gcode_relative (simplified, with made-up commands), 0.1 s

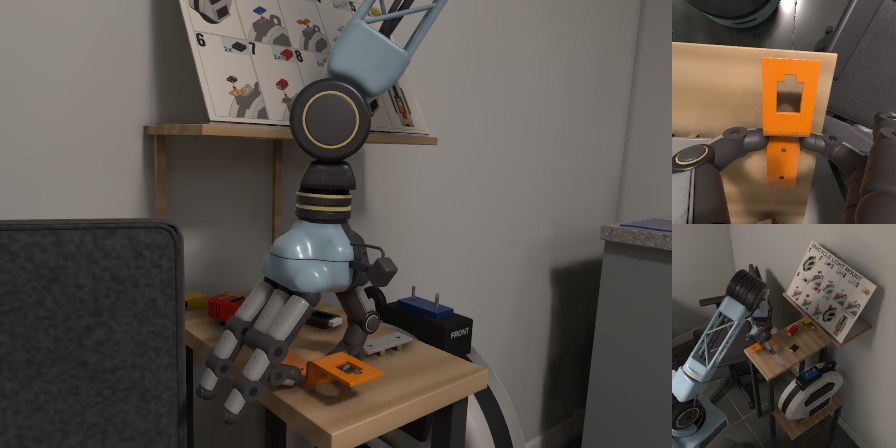R 649 141 806, 1 3 -100, 23 97 3, 35, tips 0 -30 158, 30 116 165, 0 29 160, -30 110 168. Base. Camera 308 559 1059, 60 -79 -15, -79 -61 3

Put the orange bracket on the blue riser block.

G91 G1 X-0.3 Y-4.2 Z8.0 A0.0 B0.0 C0.0 S20.8
M100 (thumb) 0.0 1.5 -0.9
M100 (index) 0.0 -2.3 1.9
M100 (middle) 0.0 -1.0 -0.5
M100 (ring) 0.0 -1.2 1.0
